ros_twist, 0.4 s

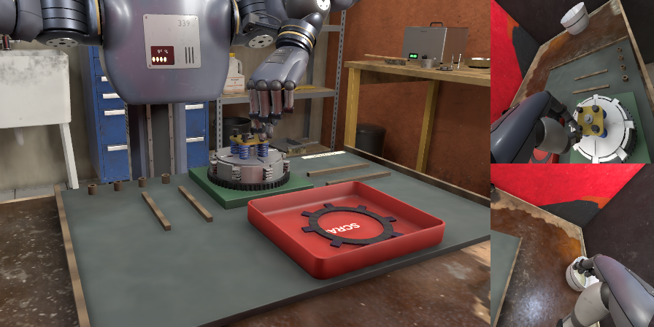R 462 -345 297, 0 0 -100, 92 -39 0, 96, tips 15 -12 123, 21 106 124, 4 106 125, -13 107 122, -28 104 102. L 469 63 107, 1 1 -100, -56 83 0, 0, tips 17 -38 124, 16 -58 125, 7 -45 63, -10 -42 56, -22 -42 51. Camera 1060 -233 268, -87 38 -31, 40 92 2

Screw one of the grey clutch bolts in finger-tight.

right_twist: {linear: {x: -0.001, y: -0.002, z: 0.000}, angular: {x: 0.00, y: 0.00, z: 0.00}}
right_gripper: {position: 0.096}
right_thumb: {thumb_x: 0.000, thumb_y: 0.000, thumb_z: 0.000}
right_index: {index_x: 0.000, index_y: 0.000, index_z: 0.000}
right_middle: {middle_x: 0.000, middle_y: 0.000, middle_z: 0.000}
right_ring: {ring_x: 0.000, ring_y: 0.000, ring_z: 0.000}
right_little: {little_x: 0.000, little_y: 0.000, little_z: 0.000}
left_twist: {linear: {x: 0.000, y: -0.004, z: 0.002}, angular: {x: 0.01, y: -0.01, z: -1.34}}
left_gripper: {position: 0.000}
left_thumb: {thumb_x: 0.000, thumb_y: 0.000, thumb_z: 0.000}
left_index: {index_x: 0.000, index_y: 0.000, index_z: 0.000}
left_middle: {middle_x: 0.000, middle_y: 0.000, middle_z: 0.000}
left_ring: {ring_x: 0.000, ring_y: 0.000, ring_z: 0.000}
left_little: {little_x: 0.000, little_y: 0.000, little_z: 0.000}
